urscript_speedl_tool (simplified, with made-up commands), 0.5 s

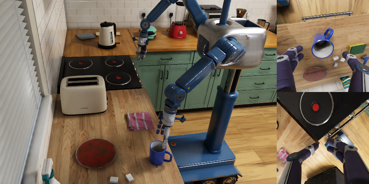R 47 742 1606, -10 98 -15, 48 18 86, 21, tips 0 -20 145, 12 18 147, -12 18 146. L 148 796 835, -15 97 -17, 3 -17 -99, 106, tips 0 62 146, 12 -61 147, -12 -61 147. Camera 931, 3 54 84, 100 -5 0

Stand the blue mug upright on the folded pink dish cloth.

right: speedl(in_tool([0.000, 0.000, 0.000, 0.00, 0.00, 0.00]), a=5)
right: rq_move(212)
right: set_thumb([0.000, 0.000, 0.000])
right: set_index([0.000, 0.000, 0.000])
right: set_middle([0.000, 0.000, 0.000])
left: speedl(in_tool([-0.001, 0.000, 0.006, 0.00, 0.00, 0.00]), a=5)
left: rq_move(41)
left: set_thumb([0.000, 0.000, 0.000])
left: set_index([0.000, 0.000, 0.000])
left: set_middle([0.000, 0.000, 0.000])
